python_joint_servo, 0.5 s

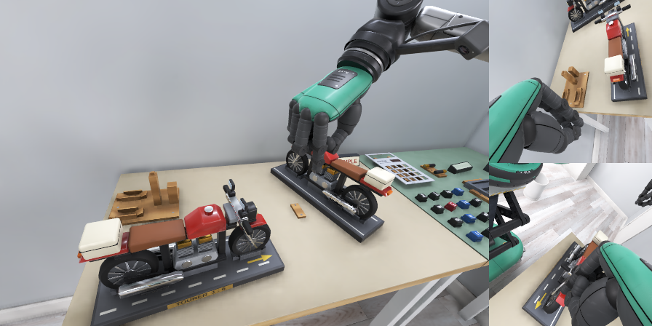R joints 147 60 -113 96 148 -91 -68, 447 -207 267, -5 0 -100, -29 96 2, 0, tips 21 44 80, 17 47 124, 6 44 74, -10 40 66, -22 38 60. L joints 150 80 -104 104 122 -83 -25, 468 299 289, -1 -1 -100, -57 82 0, 0, tips 15 -42 124, 24 -50 126, 6 -49 124, -10 -42 60, -21 -40 54. Torso joints 137. Base. Camera 214 -24 432, 81 -24 -53, -24 -97 7
right.servo_j([2.566, 1.049, -1.969, 1.682, 2.584, -1.582, -1.182])
right.gripper.move(0.000)
right.move_thumb(0.021, 0.044, 0.080)
right.move_index(0.017, 0.047, 0.124)
right.move_middle(0.006, 0.044, 0.074)
right.move_ring(-0.010, 0.040, 0.066)
right.move_little(-0.022, 0.038, 0.060)
left.servo_j([2.618, 1.391, -1.820, 1.823, 2.138, -1.446, -0.428])
left.gripper.move(0.000)
left.move_thumb(0.015, -0.042, 0.124)
left.move_index(0.024, -0.050, 0.126)
left.move_middle(0.006, -0.049, 0.124)
left.move_ring(-0.010, -0.042, 0.060)
left.move_little(-0.021, -0.040, 0.054)
torso.move(0.137)
base.move(0.000, 0.000, 0.000)

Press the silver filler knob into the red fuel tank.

right.servo_j([2.688, 1.378, -1.899, 1.894, 2.291, -1.473, -0.604])
right.move_thumb(0.021, 0.045, 0.081)
right.move_index(0.017, 0.047, 0.125)
right.move_middle(0.006, 0.043, 0.074)
right.move_ring(-0.010, 0.040, 0.067)
left.servo_j([2.620, 1.390, -1.819, 1.822, 2.138, -1.447, -0.427])
left.move_thumb(0.016, -0.045, 0.122)
left.move_index(0.023, -0.048, 0.124)
left.move_middle(0.006, -0.048, 0.124)
left.move_ring(-0.010, -0.042, 0.059)
left.move_little(-0.021, -0.040, 0.055)
torso.move(0.136)
